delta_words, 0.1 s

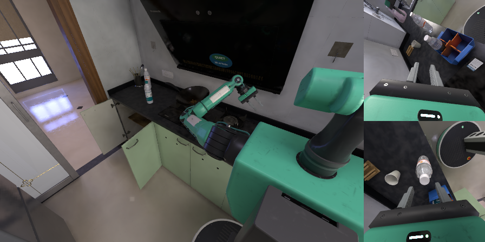R 754 594 383, -8 99 14, -87 0 -49, 58. L 455 535 785, 63 60 -49, -66 75 5, 30. Base. Camera 1687, -2 63 78, 100 3 0

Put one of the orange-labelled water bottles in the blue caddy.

R down 26 near 2 L right 0 tipaway 0 B500500500
